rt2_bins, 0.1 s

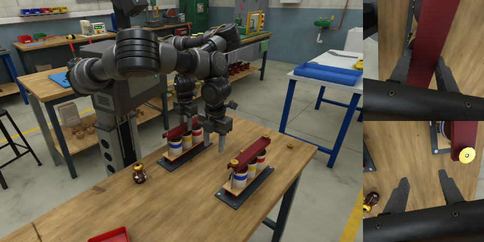R 540 -141 218, 0 0 -100, 99 -17 0, 49. L 333 16 155, 0 0 -100, 97 -25 0, 38. Base. Camera 793 -754 695, -46 74 -49, 86 51 -3

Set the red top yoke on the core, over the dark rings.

0 128 128 128 128 128 128 141 128 128 126 128 128 128 200 128 128 128
